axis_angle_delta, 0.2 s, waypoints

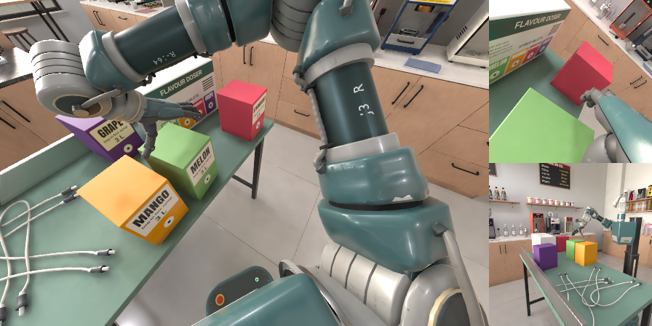R 488 17 223, 0 -1 -100, 63 -78 0, 96, tips 15 -36 106, 21 130 107, 4 131 108, -12 130 104, -30 123 86. Base. Camera 122 -31 526, 56 -24 -80, -40 -92 0

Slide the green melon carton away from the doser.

position: 0.9 0.8 -2.2; rotation: 0.09 0.07 0.99 1.7; thumb: 0.0 0.0 0.0; index: 0.0 0.0 0.0; middle: 0.0 0.1 0.0; ring: 0.0 0.0 0.0; little: -0.1 0.2 -0.2
base: 0.0 0.0 0.0
